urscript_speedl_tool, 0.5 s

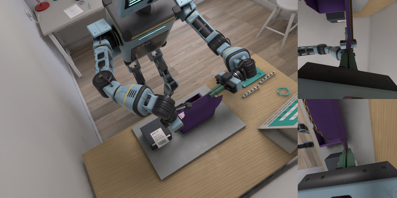R -11 817 390, 19 98 10, 49 -1 -87, 2. L 152 748 495, -85 9 -52, 47 -32 -82, 2. Base. Camera 975, -14 82 55, 99 17 0

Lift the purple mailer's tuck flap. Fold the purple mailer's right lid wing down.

speedl(in_tool([0.000, 0.000, 0.000, 0.00, 0.00, 0.00]), a=5) # right
rq_move(255) # right
speedl(in_tool([0.008, -0.030, 0.001, -0.11, -0.01, 1.05]), a=5) # left
rq_move(255) # left
set_base([0.000, 0.000, 0.000])
